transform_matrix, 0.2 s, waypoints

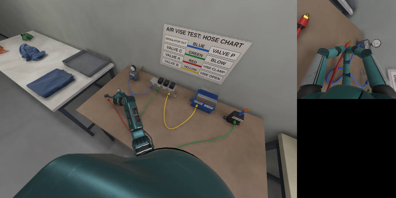R 455 509 70, 66 64 -40, 75 -48 46, 5, tips 0 -13 152, 6 4 151, -10 6 152. Base. Camera 94 38 711, 52 30 -80, 51 -86 0
matrix: -0.102 0.745 0.659 0.455 0.603 -0.481 0.637 0.509 0.791 0.462 -0.400 0.070; gripper: 0.005; thumb: 0.000 -0.013 0.152; index: 0.006 0.004 0.151; middle: -0.010 0.006 0.152
base: 0.000 0.000 0.000

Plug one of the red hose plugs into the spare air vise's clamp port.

matrix: 0.001 0.631 0.776 0.465 0.600 -0.621 0.504 0.492 0.800 0.465 -0.379 0.072; gripper: 0.000; thumb: 0.000 -0.009 0.150; index: 0.005 0.003 0.150; middle: -0.006 0.003 0.150
